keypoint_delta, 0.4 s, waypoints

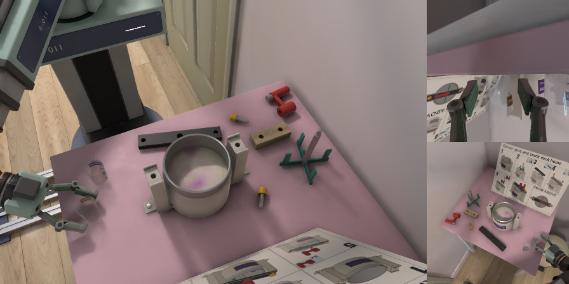R -236 631 246, 90 42 -10, 11 0 99, 58. Camera 1479, 2 84 55, 100 -3 0

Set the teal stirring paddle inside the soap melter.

R478460504495508499496508499
